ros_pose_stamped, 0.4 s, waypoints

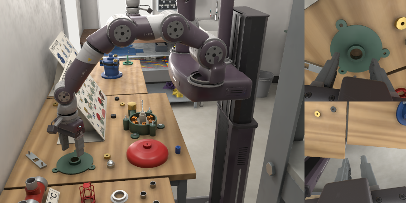R 283 -405 1164, 0 -1 -100, 27 -96 1, 23. L 548 234 921, 0 -1 -100, -79 62 0, 62. Base. Camera 367 1178 1545, -10 -90 -43, -99 12 -1
right_pose: {position: {x: 0.2826, y: -0.4049, z: 1.1637}, orientation: {x: 0.991, y: 0.137, z: 0.001, w: 0.004}}
right_gripper: {position: 0.0231}
left_pose: {position: {x: 0.5476, y: 0.2338, z: 0.9210}, orientation: {x: 0.438, y: -0.899, z: 0.003, w: 0.003}}
left_gripper: {position: 0.0623}
base: {forward: 0.0000, left: 0.0000, turn_left: 0.000}

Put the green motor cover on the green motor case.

right_pose: {position: {x: 0.2826, y: -0.4050, z: 1.1636}, orientation: {x: 0.991, y: 0.137, z: 0.001, w: 0.004}}
left_pose: {position: {x: 0.5468, y: 0.2357, z: 0.8794}, orientation: {x: 0.442, y: -0.897, z: 0.003, w: 0.001}}
